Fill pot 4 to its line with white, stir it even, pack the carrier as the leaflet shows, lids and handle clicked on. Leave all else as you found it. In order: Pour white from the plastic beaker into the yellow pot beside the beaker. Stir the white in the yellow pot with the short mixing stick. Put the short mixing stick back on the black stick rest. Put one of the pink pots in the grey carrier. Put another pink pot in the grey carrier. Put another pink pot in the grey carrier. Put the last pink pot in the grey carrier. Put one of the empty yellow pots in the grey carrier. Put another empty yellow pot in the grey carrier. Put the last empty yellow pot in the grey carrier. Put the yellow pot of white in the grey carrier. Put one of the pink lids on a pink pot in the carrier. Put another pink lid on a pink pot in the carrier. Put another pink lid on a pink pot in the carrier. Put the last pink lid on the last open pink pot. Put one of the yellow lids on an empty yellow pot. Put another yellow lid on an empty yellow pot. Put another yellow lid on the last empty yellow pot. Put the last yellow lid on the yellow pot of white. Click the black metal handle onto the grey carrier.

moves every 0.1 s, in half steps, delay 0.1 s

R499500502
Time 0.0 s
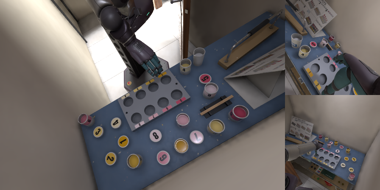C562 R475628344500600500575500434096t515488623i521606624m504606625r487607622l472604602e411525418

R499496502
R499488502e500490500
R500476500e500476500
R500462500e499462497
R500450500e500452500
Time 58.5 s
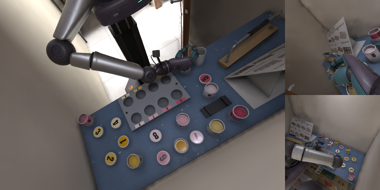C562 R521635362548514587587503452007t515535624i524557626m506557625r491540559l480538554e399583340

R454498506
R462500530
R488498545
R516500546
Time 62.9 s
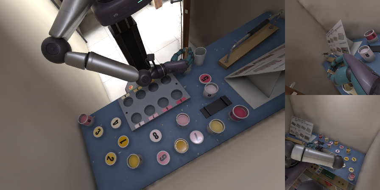C562 R516635361548514587587503451007t515535625i524557626m506557625r491540559l480538554e395581342

hold
hold
hold
hold
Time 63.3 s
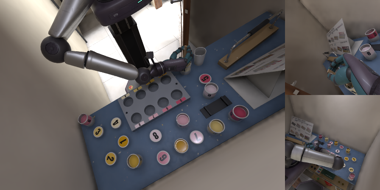C562 R515635363548514587587503451007t515535625i524557626m506557625r491540559l480538554e394581342

R505500519
R513500531498500498500
R528500523
R538500501
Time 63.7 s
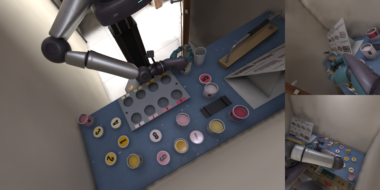C562 R516635365548514587587502451007t515535625i524557626m506557625r491540559l480538554e394582343

R531500473
R512500455
R483498460
R462498475
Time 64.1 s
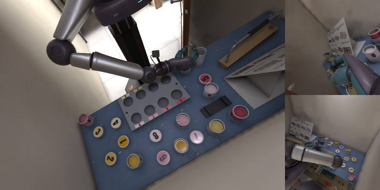C562 R521635362548514587587502452007t515535625i524557626m506557625r491540559l480538554e398584340

R454498506
R462498530
R489498547
R516500546
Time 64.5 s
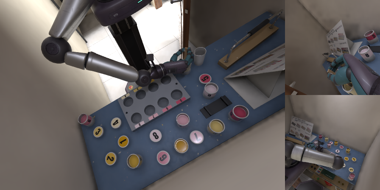C562 R515635361548515586587502451007t515535625i524557626m506557625r491540559l480538554e394581342

R538500525
R547500500
R533500474
R512500457
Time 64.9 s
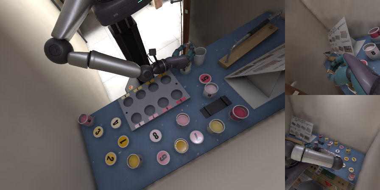C562 R519635366548514587587502451007t515535625i524557626m506557625r491540559l480538554e396584342

R483498460
R462498475
R454498506
R462500530
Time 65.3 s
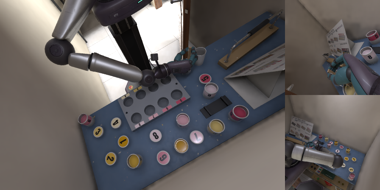C562 R519635359548514587587502451007t515535625i524557626m506557625r491540559l480538554e397582340

R487498547
R516500546
R538498525
R547500500
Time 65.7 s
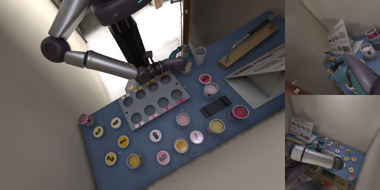C562 R515635365548514586587502451007t515535625i524557626m506557625r491540559l480538554e394582343

R533500474
R512500457
R483498460
R462498475
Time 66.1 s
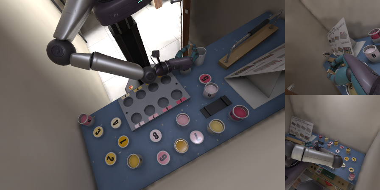C562 R521635362548514587588502452007t515535625i524557626m506557625r491540559l480538554e399583340

R454498506
R462498532
R487498547
R516500546
